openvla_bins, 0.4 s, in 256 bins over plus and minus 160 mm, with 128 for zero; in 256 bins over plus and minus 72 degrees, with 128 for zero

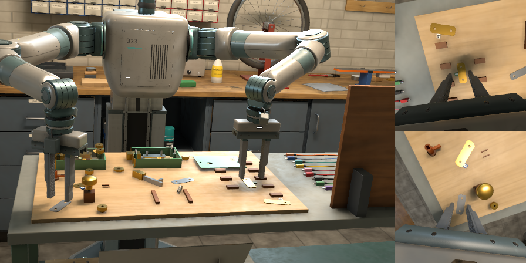R -346 158 1343, -7 96 28, 96 15 -25, 38. L 162 127 1588, -7 96 28, -97 0 -23, 50. Base. Camera 1481, 7 -96 -28

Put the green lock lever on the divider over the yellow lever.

128 128 128 128 128 128 76 127 139 131 128 128 128 100 128 128 128
